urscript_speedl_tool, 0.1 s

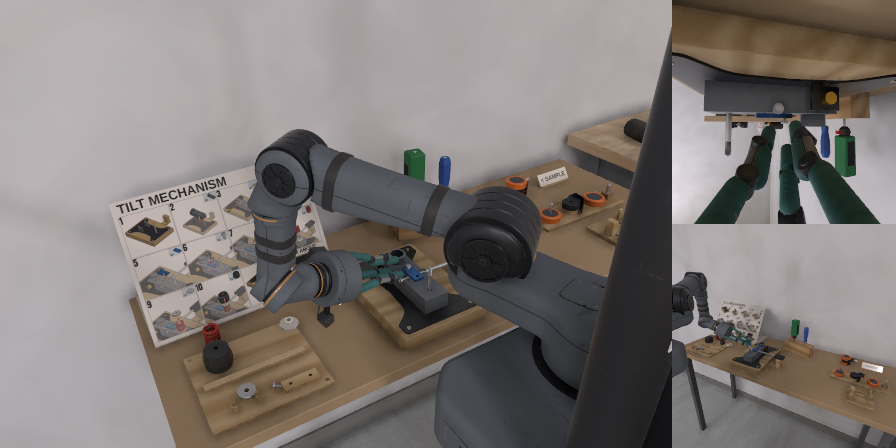R 79 670 916, 70 36 61, -67 63 39, 20. Base. Camera 772, -3 52 85, 100 5 0

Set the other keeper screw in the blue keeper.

speedl(in_tool([0.078, 0.091, -0.161, -0.64, 0.42, -1.10]), a=5)
rq_move(198)
set_base([0.000, 0.000, 0.00])
